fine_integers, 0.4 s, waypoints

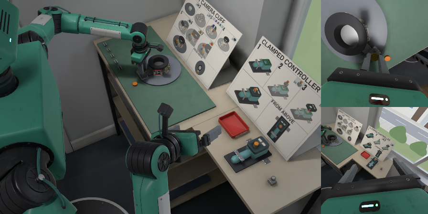R 498 -174 1315, 70 54 -47, 72 -56 42, 110. L 475 504 925, 0 0 -100, -61 -79 0, 23. Base. Camera 310 -667 2023, 13 64 -76, 97 -25 -4
49808,-17438,131464,-22055,-14334,-15646,11000,47485,50391,92506,-29726,10085,12,2336,0,0,0

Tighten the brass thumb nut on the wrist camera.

49819,-17446,131460,-22049,-14322,-15646,11000,47470,50269,92388,-22324,22139,61,1033,-1,-5,1
